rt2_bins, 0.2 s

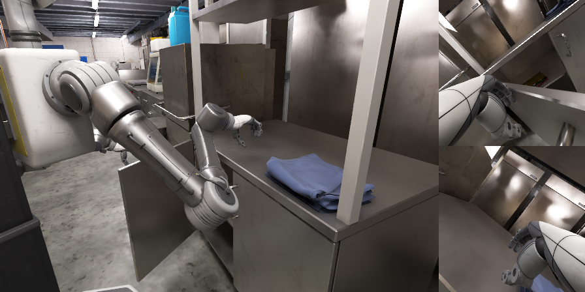R 619 -346 982, 48 -14 -87, 83 -24 50, 49, tips 13 18 134, 24 83 135, 6 83 135, -12 84 131. L 485 241 782, 25 -13 -96, -85 44 -28, 48, tips 13 -19 134, 25 -83 135, 6 -83 135, -11 -84 131. Base. Camera -221 -809 1280, 77 56 -32, 58 -81 -2

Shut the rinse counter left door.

0 128 128 128 128 128 128 136 128 128 128 128 128 128 128 128 128 128 128 128 130 107 126 125 124 127 136 128 128 128 128 128 128 128 128 128 128 128 128 128 128 128
